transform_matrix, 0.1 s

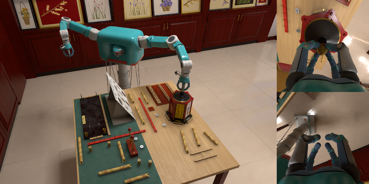R 315 -402 334, 0 0 -100, -66 -75 0, 21, tips 0 -17 123, 17 0 123, 0 17 123, -17 0 123. L 382 720 270, 0 0 -100, -97 -24 1, 20, tips 0 16 122, 19 0 122, 0 -18 122, -16 0 123. Base. Camera 1672 900 1178, -74 -32 -59, -39 92 -2
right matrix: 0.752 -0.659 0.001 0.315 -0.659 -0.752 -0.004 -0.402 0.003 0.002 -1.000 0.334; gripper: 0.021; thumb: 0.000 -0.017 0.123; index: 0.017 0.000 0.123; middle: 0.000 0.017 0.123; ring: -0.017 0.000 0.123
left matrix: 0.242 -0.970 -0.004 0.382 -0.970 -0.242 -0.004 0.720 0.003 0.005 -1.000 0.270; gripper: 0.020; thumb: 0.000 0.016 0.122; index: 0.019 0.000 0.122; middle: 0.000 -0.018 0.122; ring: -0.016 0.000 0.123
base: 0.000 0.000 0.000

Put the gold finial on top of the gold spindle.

right matrix: 0.752 -0.660 0.001 0.316 -0.660 -0.752 -0.004 -0.402 0.003 0.002 -1.000 0.334; gripper: 0.022; index: 0.017 0.000 0.122
left matrix: 0.281 -0.960 -0.005 0.382 -0.960 -0.281 -0.004 0.719 0.003 0.006 -1.000 0.263; gripper: 0.006; thumb: -0.001 0.003 0.115; index: 0.002 -0.001 0.113; middle: -0.004 0.002 0.111; ring: -0.001 -0.001 0.116
